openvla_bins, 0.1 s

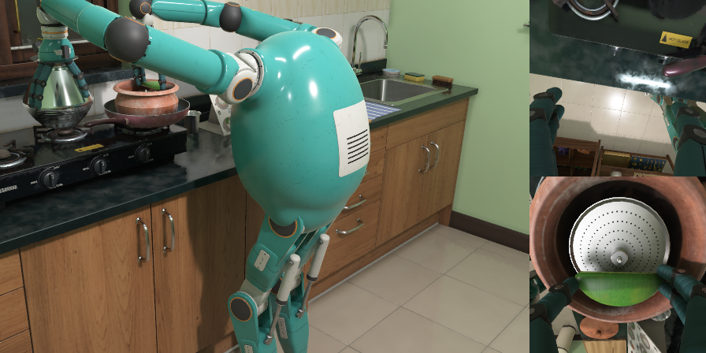R -359 -297 1885, 5 90 42, -72 -26 64, 95, tips 0 -56 146, 12 55 147, -12 58 147. L -511 -199 1491, -3 93 36, 59 -28 76, 126, tips 0 75 145, 12 -74 147, -12 -74 147. Base. Camera 661, 3 -93 -36

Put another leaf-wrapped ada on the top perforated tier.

128 132 130 128 128 128 163 128 128 128 128 128 128 128 128 128 128 128 128 128 128 128 255 128 128 128 128 128 128 128 128 128 128 128 128
